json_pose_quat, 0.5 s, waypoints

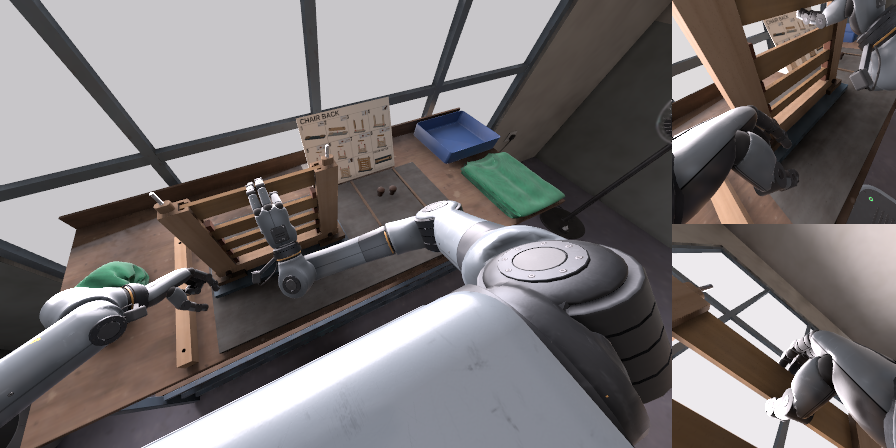R 526 -9 340, 100 0 1, -1 0 100, 46, tips 18 14 123, 26 77 124, 6 77 124, -14 43 57. L 408 198 172, -28 -35 -89, -88 47 9, 19, tips 16 -22 123, 26 -70 125, 6 -44 75, -13 -41 66. Base. Head -24 55. Camera 116 -29 742, 52 -23 -82, -41 -91 0
{"right": {"position": [0.526, -0.009, 0.340], "rotation": [0.504, 0.496, 0.499, 0.502], "gripper": 0.046, "thumb": [0.018, 0.014, 0.123], "index": [0.026, 0.077, 0.124], "middle": [0.006, 0.077, 0.124], "ring": [-0.014, 0.043, 0.057]}, "left": {"position": [0.408, 0.198, 0.172], "rotation": [0.216, 0.508, -0.830, 0.076], "gripper": 0.019, "thumb": [0.016, -0.022, 0.123], "index": [0.026, -0.070, 0.125], "middle": [0.006, -0.044, 0.075], "ring": [-0.013, -0.041, 0.066]}, "base": [0.000, 0.000, 0.000], "head": [-0.418, 0.960]}

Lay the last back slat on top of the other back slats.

{"right": {"position": [0.526, -0.008, 0.321], "rotation": [0.502, 0.497, 0.500, 0.501], "gripper": 0.032, "thumb": [0.020, 0.036, 0.120], "index": [0.025, 0.066, 0.122], "middle": [0.006, 0.067, 0.121], "ring": [-0.013, 0.043, 0.057]}, "left": {"position": [0.408, 0.197, 0.172], "gripper": 0.018, "thumb": [0.016, -0.022, 0.124], "index": [0.026, -0.069, 0.125], "ring": [-0.013, -0.040, 0.066]}, "base": [0.000, 0.000, 0.001]}
